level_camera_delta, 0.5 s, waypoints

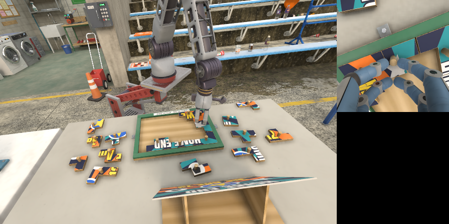R 116 482 557, -6 100 2, -25 1 -97, 14, tips 19 -14 147, 18 16 147, -18 8 145, -18 -8 145. Base. Camera 1335, -5 61 79, 100 8 0

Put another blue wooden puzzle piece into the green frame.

R553474478500508497521t500489500i500510500m500516501r500484501 B500500500
